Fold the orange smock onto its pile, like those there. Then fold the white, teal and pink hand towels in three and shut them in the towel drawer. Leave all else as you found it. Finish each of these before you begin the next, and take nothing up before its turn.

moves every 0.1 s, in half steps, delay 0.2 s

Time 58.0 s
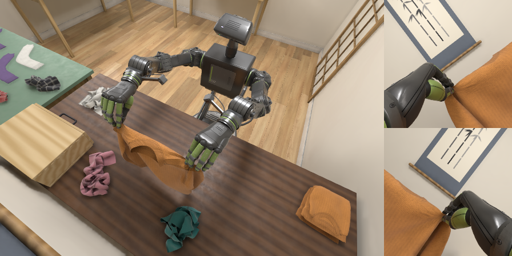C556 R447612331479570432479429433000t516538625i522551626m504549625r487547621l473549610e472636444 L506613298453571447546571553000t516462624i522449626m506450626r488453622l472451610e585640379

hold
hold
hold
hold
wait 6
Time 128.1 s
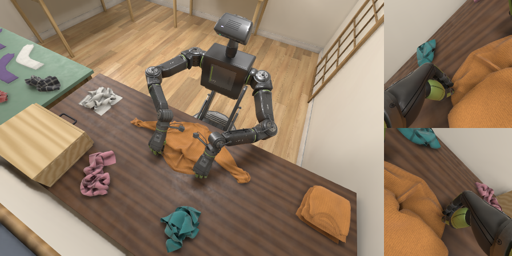C556 R469715356500600499459499409000t515537626i521552626m504552626r487548622l473550609e455665452 L520716328499600500556500583000t515464626i522449626m504449626r487453622l472450609e607679372

Rt503536483i498480491m500492494 Lt506455474i496526487m501513493
Rt506547473i497474487m501489492 Lt506456474m501514493
Rm501489494 L503506502t507456474i496525487
hold
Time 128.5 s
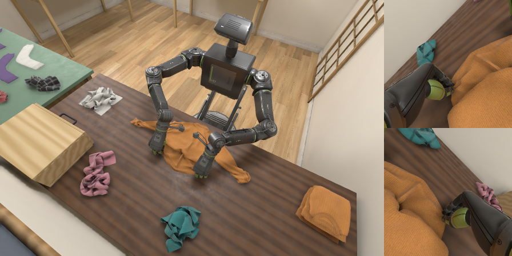C556 R469715356500600499459499409000t516538625i522552626m504550625r487547622l473549609e455665452 L520717328499600500556500583000t514461625i522450626m503449626r487453622l472451609e607679372

hold
Ri497473486
Rt506545473 Li496526486
hold
hold
Lm502514492
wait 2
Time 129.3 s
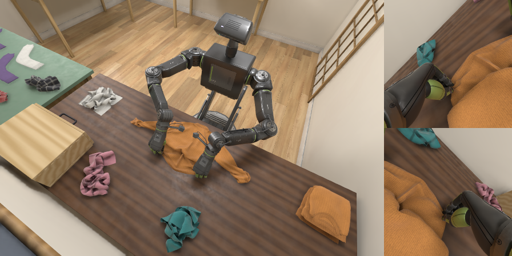C556 R469715356500600499459499409000t516540625i522553626m502547624r487547622l473549609e455665452 L520716328499600500556501583000t514461625i522450626m503449626r487453622l472451609e607679372

Lm500515492
hold
hold
hold
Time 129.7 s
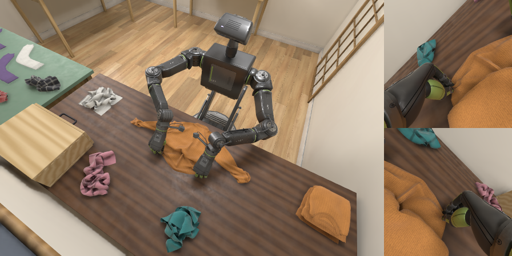C556 R469715356500600499459499409000t516540625i522553626m502547624r487547622l473549609e455665452 L520716328499600500556501583000t515460625i522450626m506448626r487453622l472451609e607679372

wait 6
R499494502 L502496497
R497484500499500502500 L502484497498500499500
R497476498 L502476497497500500500
R498470499499500502500i496472486m503491495 L502470497496500502500
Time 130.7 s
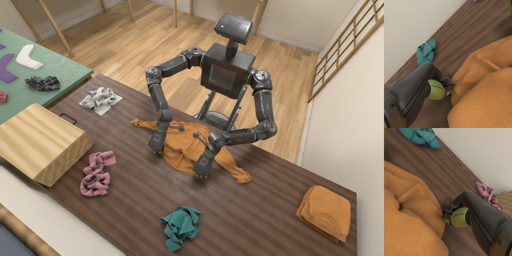C556 R469714356500600499459499409000t516540625i522553626m502547624r487547622l473549609e455664453 L520716328500600500556500583000t514459624i522450626m503449626r487453622l472451609e607678372

R497468498499500502500 L501470496
R493470495496500502500 L499470492496498502500
R491472491493500503500 L495472487495498504500
R487474488492500504500 L494474484492500504500
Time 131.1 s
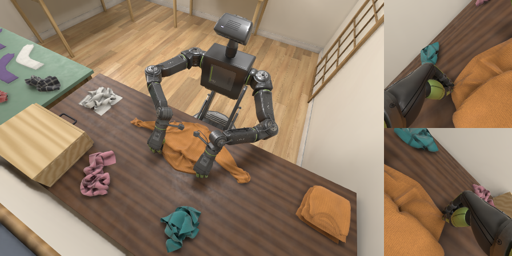C556 R468709355499600498459498409000t516541625i522553626m502547624r487547622l473549609e455661452 L520710326499600498556502583000t514459624i522450626m503449626r487453622l472451609e606676372

R484472484489500505500 L494474481491500506500
R486472482488500506500 L494472478490500507500
R486474482489500505500 L494472478490500507500
R484476481489500505500 L491472479490500507500
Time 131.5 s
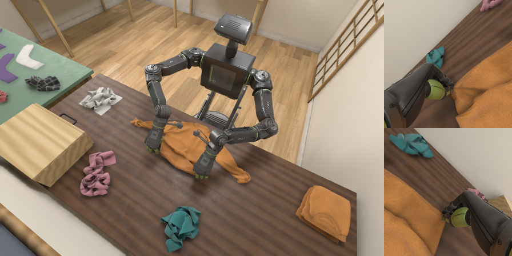C556 R465703351496600491459490409000t516541625i522553626m502547624r487547622l473549609e455660452 L519705322495600492555509583000t514459624i522450626m503449626r487453622l472451609e606674372

R484478481489500505500 L491476479490500507500
R484482481488500506500 L492482477490500507500
R486492482488500506500 L492494477490500507500
R486504482489500505500 L491504479490500507500
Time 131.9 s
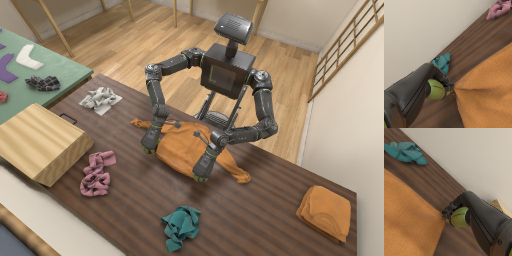C556 R461699347493599485459483410000t516541625i522553626m502547624r487547622l473549609e456659452 L517701317491599486555517582000t514459624i522450626m503449626r487453622l472451609e605674371

R485512480489500505500t505544474 L489512477490500507500
R487516481487500505500 L489514477490500507500
R488518482487500505500 L491518479488500506500
R489518485489500505500 L493518483488500506500
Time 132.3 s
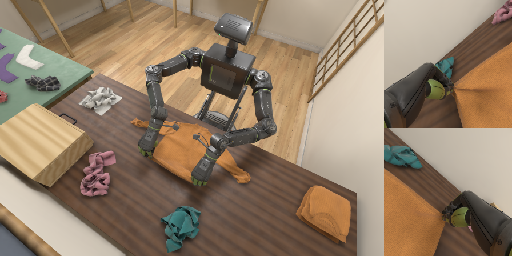C556 R458699342489597477460474412000t516541625i522553627m502547624r487547622l473549609e456661451 L514701311486597479554526580000t514459624i522450626m503449626r487453622l472451609e604675372

R492518487492500504500t505544474 L494520488492500504500
R496524492 L496524492495500504500
R496528495496500502500 L496526495
R498528496496500502500 L498528496498500503500e496512502
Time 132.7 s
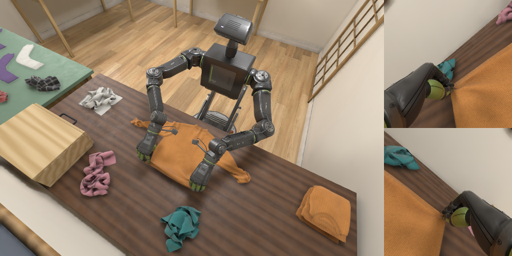C556 R455704338486594469462466414000t516541625i522553627m502547624r487547622l473549609e457665450 L512706307482594472553534578000t513459624i522450626m503449626r487453622l472451609e603679372

R497528498 L498528496e496510502
R497524498497500500500 L500524497496500502500e496512502
R500514500 L498514499
hold
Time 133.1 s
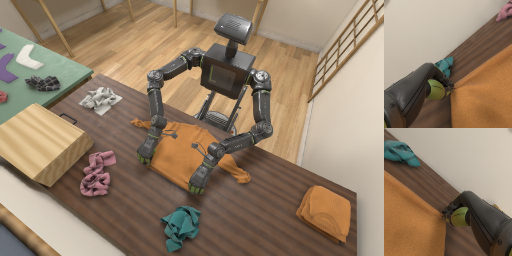C556 R454711337485593467462464415000t516541625i522553627m502547624r487547622l473549609e458670449 L511713305480593470552536577000t513459624i522450625m503449626r487453622l472451609e603683373

L500498503
hold
hold
hold
R498498499i496472486 L500496500501500498500t507458475i496525487
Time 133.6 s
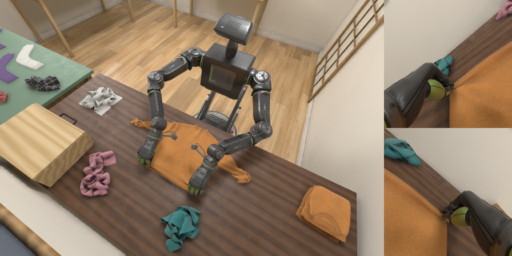C556 R454712336485593467462463415000t516541625i522553627m502547624r487547622l473549609e458670449 L511714305479593469552537577000t513459624i522450625m503449626r487453622l472451609e603683373

R497496498t503531484i497482492m502497497r500505500l499505501 L500496497503500500500t505470485i497515493m502507495r500494500l499495501
R498496496t500505496i499500498m502511501r500511500l498515501 L498496496t503496496i499496499m501492499r499487500l499488501
R498496496501500498500t499485499i499514499m501519501r499520500l500521500 L498496496t502515500i499483501m501485499r500479500l499480501
R500496497t498480499i497515499m501515500r500514500 L497494498501500498500t502519500i499481500m501486499l500485499
R497496498t499478500i497517498m501516500r501509500l501509499 L497494498t502521502i498481499m501486500r501489500l501492499
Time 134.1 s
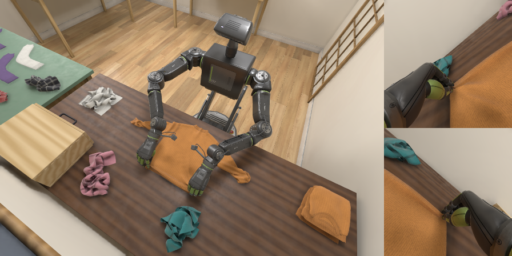C556 R454712336485593467462463415000t517542624i525554627m503550624r487552622l472554610e459670449 L511714304480593470552536577000t513458624i523449626m503447626r487448622l471446610e602682373

R497496498502500501500t500490501i499507500m500507501r501506500l501504499 L496494499t500509501i499492499m500494500l502495499
R498496496t500498501m500504501 L497496498501500498500t500502500i500499499
R500496497t500502501i500498501l500502500 L500496497503500500500t499498500i501502500
R500496497501500498500t500502500m500499500 L500496497
